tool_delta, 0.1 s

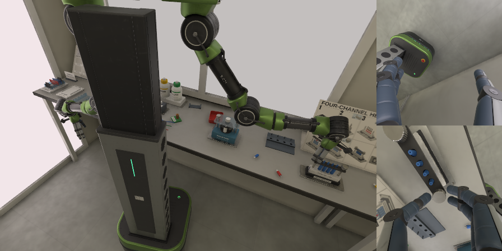R 651 694 645, 0 100 0, -77 0 -64, 28, tips 0 -23 144, 12 22 146, -12 22 146. L -684 898 1030, 23 97 -8, -30 15 94, 126, tips 0 75 145, 12 -74 147, -12 -74 147. Base. Camera 1663, 2 63 78, 100 -4 0

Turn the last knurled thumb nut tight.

R500500499500500500503t500499501i500502500m500501500 L500500500500500500500
